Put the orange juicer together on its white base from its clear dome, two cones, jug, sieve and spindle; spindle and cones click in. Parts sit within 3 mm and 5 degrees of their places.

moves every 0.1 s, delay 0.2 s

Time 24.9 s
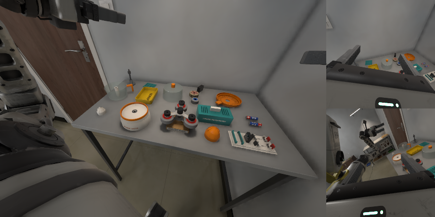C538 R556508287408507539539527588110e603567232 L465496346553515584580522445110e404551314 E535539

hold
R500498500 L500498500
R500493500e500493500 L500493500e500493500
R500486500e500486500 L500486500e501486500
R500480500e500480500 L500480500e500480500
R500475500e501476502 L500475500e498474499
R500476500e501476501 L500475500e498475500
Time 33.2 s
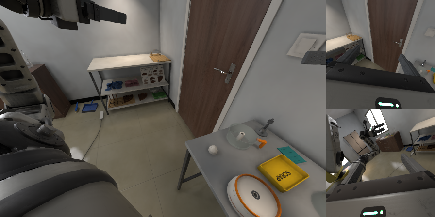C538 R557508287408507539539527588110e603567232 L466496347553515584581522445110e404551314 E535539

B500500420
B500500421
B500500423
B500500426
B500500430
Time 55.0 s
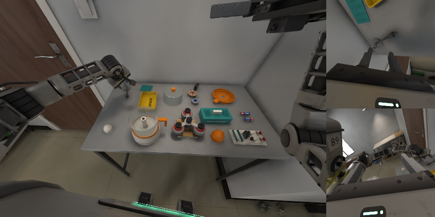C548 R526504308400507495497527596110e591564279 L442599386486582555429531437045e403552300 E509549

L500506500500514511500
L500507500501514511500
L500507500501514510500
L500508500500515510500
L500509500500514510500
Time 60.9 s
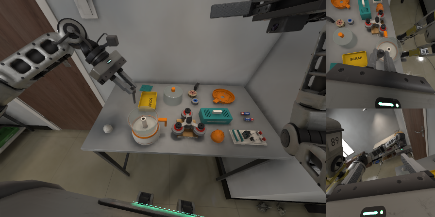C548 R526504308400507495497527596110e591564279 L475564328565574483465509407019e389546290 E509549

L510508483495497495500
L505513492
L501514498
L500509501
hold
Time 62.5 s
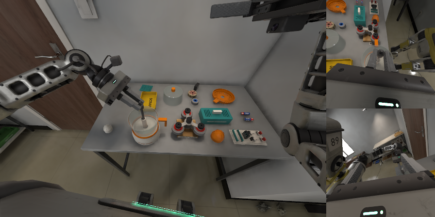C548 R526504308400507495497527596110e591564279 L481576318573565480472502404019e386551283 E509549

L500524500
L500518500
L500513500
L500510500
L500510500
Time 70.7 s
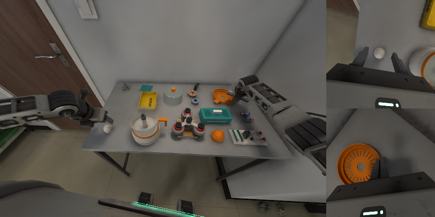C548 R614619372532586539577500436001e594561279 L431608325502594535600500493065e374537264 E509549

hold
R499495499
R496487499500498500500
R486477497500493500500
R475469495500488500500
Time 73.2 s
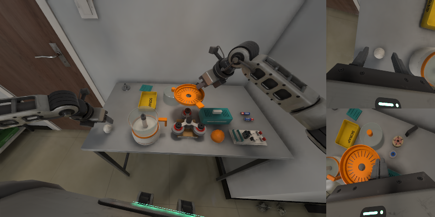C548 R540579354469586541578499562001e599555278 L431608325502594534600500493065e374537264 E509549

R468491490500482500500
R468491490500482500500
R467491490500482501500
R467492489500482501500
R466493488500482500500
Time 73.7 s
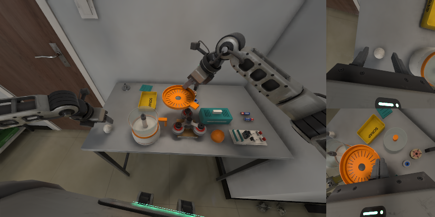C548 R522574349456586527552500585001e592553284 L431608325502594534600500493065e374537264 E509549

R465492489500482500500
R463492488500482500500
R463493488500482500500
R461494487500482501500
R458495486500482501500
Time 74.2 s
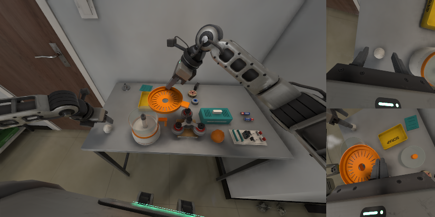C548 R502571342450586510519500598001e579550291 L431608325502594534600500493065e374537264 E509549

R456498485500482500500
R456502486500483500500
R465510489500487500500
R477517492500492500500
R490518496500496500500
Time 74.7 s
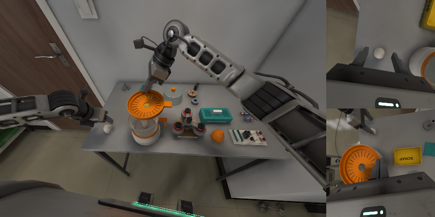C548 R479571335449586493487500599001e561547296 L431608325502594534600500493065e374537264 E509549

R497515499e496511497
R500509500
hold
hold
hold
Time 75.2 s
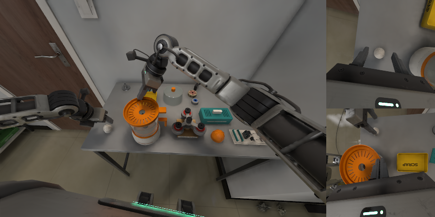C548 R476578334450586492484500599001e558551295 L431608325502594534600500493065e374537264 E509549

R500504502496502502500
R501508503493503503500
R501512502495502502500
R500513501
R500514500
R500515500
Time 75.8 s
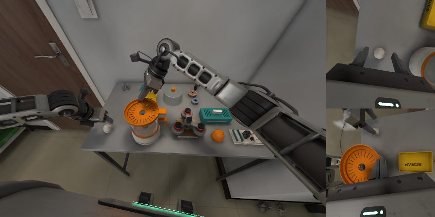C548 R477582335447584487486506599001e557553294 L431608325502594534600500493065e374537264 E509549

R501513500
R500509500
R500505500
hold
hold
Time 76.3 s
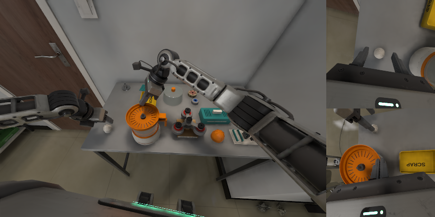C548 R477588335447584488486506599001e558556294 L431608325502594534600500493065e374537264 E509549

L501501497
L501501494
hold
hold
hold
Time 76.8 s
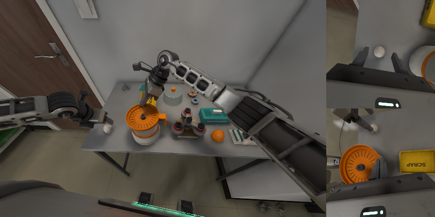C548 R477588335447584488486506599001e558556294 L431608324502594535600500493065e374536264 E509549

R500500500500500500517
hold
hold
hold
R501497500 L500503499
R501491500 L500508496499500500500
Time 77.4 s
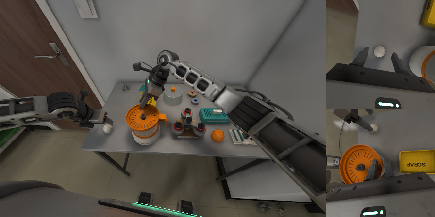C548 R477588335447584488486506599018e558556294 L431608324502594534600500493065e374536264 E509549

R506485501500504500500 L500514496
R513479502500511499500 L500520498
R519479503500516499500 L500521499
R521483503500517499500 L500517500
R522487504500517499500 L500513500
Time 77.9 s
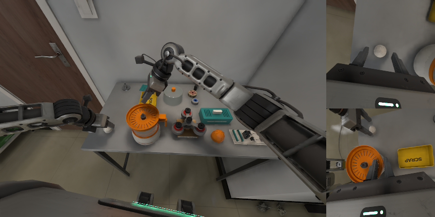C548 R482580336446584496501506600018e565554294 L431616323502594534600500493065e375540264 E509549

R523490504500517499500 L500509500
R523493503500517499500 L500505500500500500460
R522494503500517499500
R521495503500517499500
R521495503500517499500
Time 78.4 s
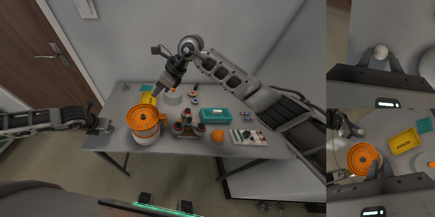C548 R494574338449585514534505594018e577553291 L431621323502594534600500493038e375542265 E509549

R522496503500517499500e514501494
R522496503500517498500e512502494
R522497503500517498500
R523497503501517499500
R524497503501517499500
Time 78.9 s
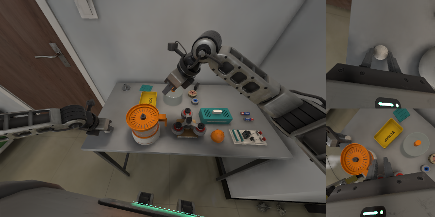C548 R507572339458586529563504578018e585554287 L431621323502594534600500493038e375542265 E509549

R524498503500517499500
R524498503500518499500
R526498502500518498500
R529497502500517498500
R530497503500517499500
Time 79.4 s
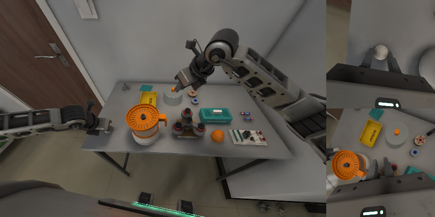C548 R521571340473586542585502552018e592553284 L431621323502594534600500493038e375542265 E509549

R527498502500514499500
R521499501500510499500
R513500500500506500500
hold
hold
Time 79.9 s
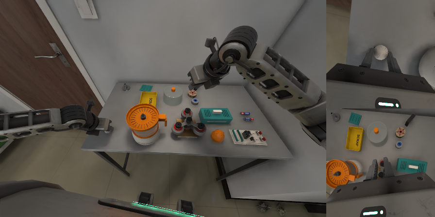C548 R533570341484586547595501531018e598552280 L431621323502594534600500493038e375542265 E509549

hold
L501493500500501500500
L502484500500502500500
L505471501500506500500
L510460502500510499500
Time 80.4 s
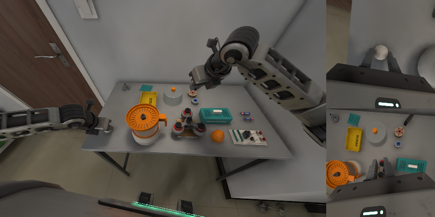C548 R533570341484586548595501531018e598552280 L431618323503594534600500492038e375540265 E509549

L517455502500514500500
L524454502500517500500
L529458502500519500500
L531462502500519500500
L534466501500518500500e510512525
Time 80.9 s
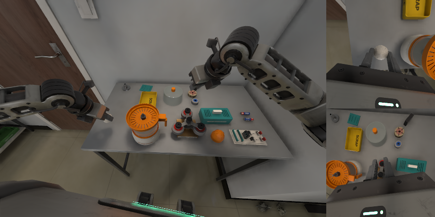C548 R533570341484586548595501531018e598552280 L442594323512594532593500464038e375537266 E509549

L537469499500518500500e515514531
L540471498500519500500
L544474496500519499500
L547479494500517499500
L547485492500515500500
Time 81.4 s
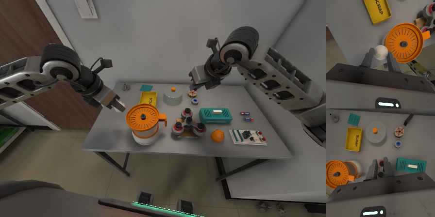C548 R533570341484586548595501531018e598553280 L463577322523594525575500433038e386546284 E509549

L537498493500511500500
L524511495500506500500
L511516497
L503515499500501499500
L501509500
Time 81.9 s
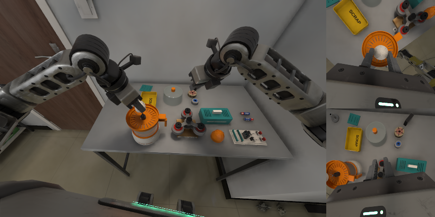C548 R533570341484586548595501531018e598553280 L480577319526594521562500421038e399552297 E509549

L500503500500500500500
hold
hold
L499504499
L499509499
L500511499
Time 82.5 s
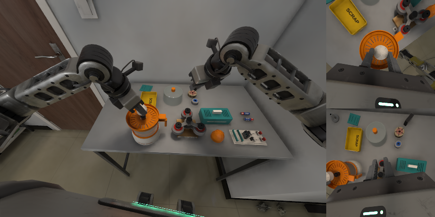C548 R533570341484586548595501531018e598553280 L480580319527594521561500421038e398553296 E509549

L500511500
L499510500
L500510500
L500510500
L500509500
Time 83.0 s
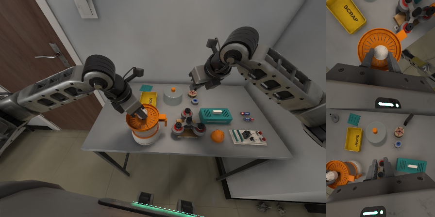C548 R533570341484586548595501531018e598553280 L480586318527594521561500421038e397555294 E509549

R500500501 L500511500
L499514500
L499514500
hold
hold
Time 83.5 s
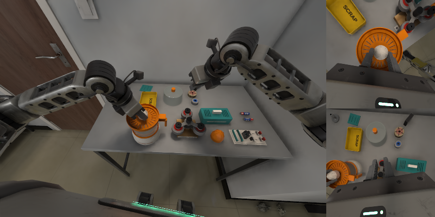C548 R533570341484586548595501531018e598553281 L480587319529593522561500421038e396556293 E509549

L499510500
L499505500
L499502500
L500499500
L500498500
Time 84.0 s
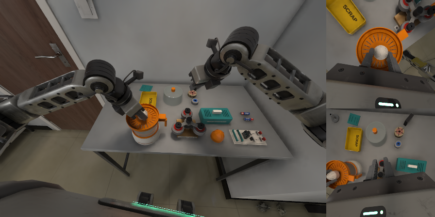C548 R533570341484586548595501531018e598552280 L480587318528594521561500421038e397555293 E509549

hold
hold
L500500500500500500500
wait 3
L500500500500500500519
hold
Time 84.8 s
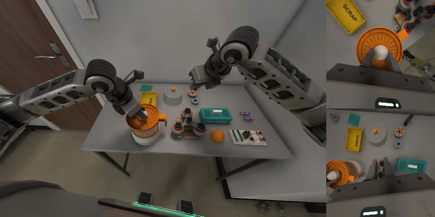C548 R533570341484586548595501531018e598552280 L480587318527594521561500421038e397556293 E509549

hold
hold
R501498499 L500497500
R503493498 L500491500499500501500
R509491493500499499500 L498481500500498501500
R520498482499497499500 L496470503501495500500
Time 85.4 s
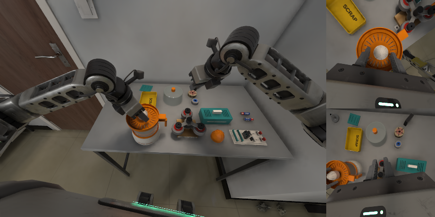C548 R534569341484586547595501531018e598552280 L480586318527594521561500421057e398555294 E509549

R529508473498495499500 L491466507502492499500
R534519469498494499500 L483472513503487498500
R535527469498493499540 L475483517503483498500
R533531469497492499540 L472494518503482498500
R532535471497492499540 L473502518503483498500
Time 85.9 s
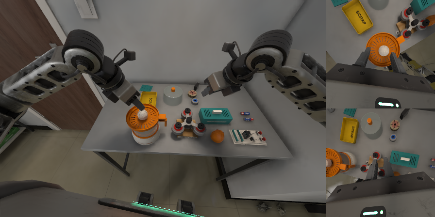C548 R547573328482588544592500539018e613554263 L474571323525593528573501432057e394548294 E509549

R530538473497493499529 L474506518504483499500
R526540476498493498500 L474508518504482499500
R520542481498494499500 L473509518504482498500
R513538488498496499500 L472511518504483498500
R506527495 L471513519503483498500
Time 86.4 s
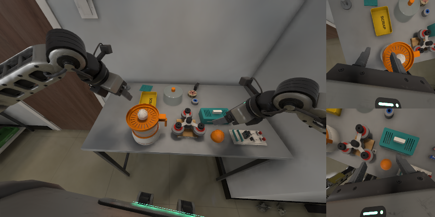C548 R563594313478590537586499552083e624552238 L459573333516590541592502461057e386546285 E509549

R502516499500500500500 L473513517503485499500
R500507500 L480510512502490499500
L489506507501495499500
L495502503501498500500
L499500501
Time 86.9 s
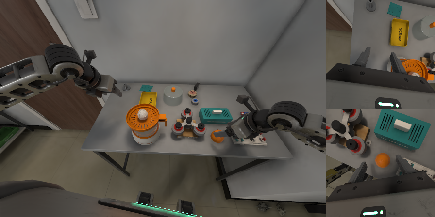C548 R566604311478591536584500554083e624553236 L446579341507587548599500486057e382545278 E509549

R500500500
hold
R500503500
R500509502
R501517503500501500500
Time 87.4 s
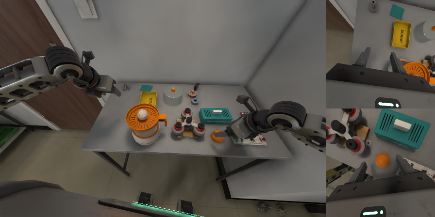C548 R566605311478591536585500553083e624554236 L446579342506587549599500487057e381545278 E509549

R501525502
R500528500
R500525499
R500518500
R500511500
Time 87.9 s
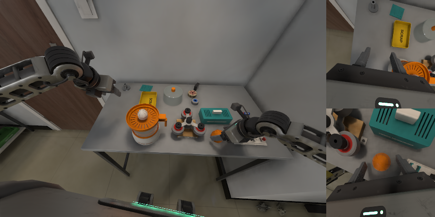C548 R566617312478591536585500553083e622558235 L446579342507587549599500486057e381545278 E509549

R500507500
R500503500
hold
R500500500500500500461
hold
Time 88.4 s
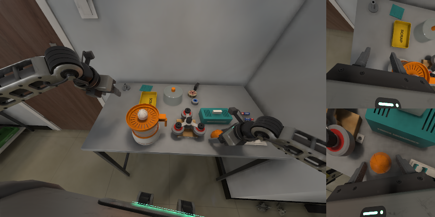C548 R566621312478591536585500553083e621560235 L446579342507587549599500486057e381545278 E509549

hold
hold
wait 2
R500493500
R499485500
R496472500
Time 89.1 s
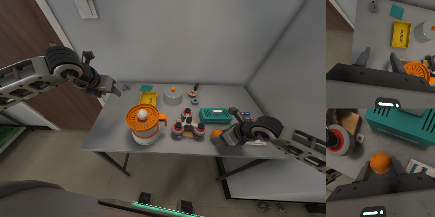C548 R566621312478591536585500553057e622559235 L446579342507587549599500486057e381545278 E509549

R492460501500499500500
R485454502
R478453502500498500500
R471455502e492499530
R466458503499498500500e487500538
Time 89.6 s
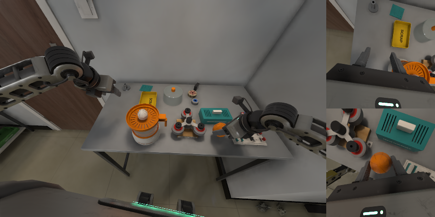C548 R561601312478591536584500554057e622556241 L446579342506587549599500486057e381545278 E509549

R461463503499498500500
R458466503500498500500
R455470503500498500500
R453474504500498500500
R451478504500498500500
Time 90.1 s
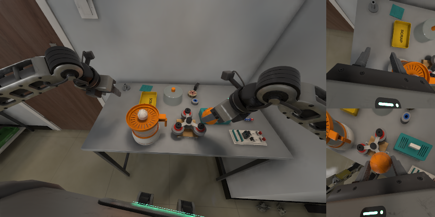C548 R540580314476591535582500557057e610557266 L446579342506587549599500486057e381545278 E509549

R450480504
R448483504501498501500e457483537
R447486504e460477532
R447489504500498500500
R447492504500498500500
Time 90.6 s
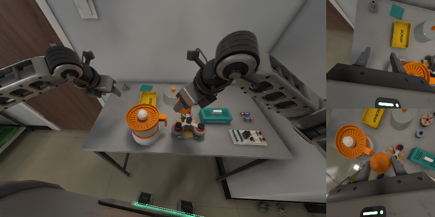C548 R512568316475591534580500560057e587549288 L446579342506587549599500487057e382545278 E509549

R448497504
R450502503500499501500
R462509502
R476516502501499501500
R489518502
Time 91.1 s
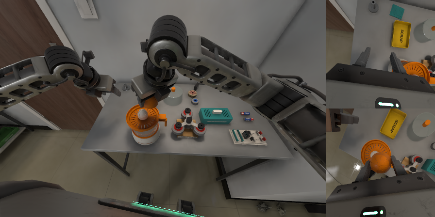C548 R484566319475591533579500561057e563545297 L446579342506587549599500487057e382545278 E509549

R497515500
R501509500
R501503500
hold
hold
